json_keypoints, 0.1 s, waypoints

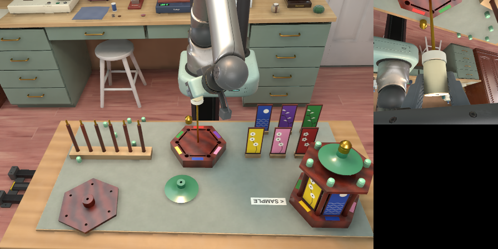R 429 -22 260, -64 -37 -67, 50 -87 0, 33. Camera 1188 8 820, -74 -6 -67, -5 100 -4
{"arm": {"points": [505.5, 23.0, 341.0, 415.4, 1.0, 260.3, 441.9, -44.7, 260.6]}}

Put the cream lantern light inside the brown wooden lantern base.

{"arm": {"points": [505.9, 21.9, 284.2, 424.1, -13.4, 203.1, 434.3, -31.1, 203.1]}}
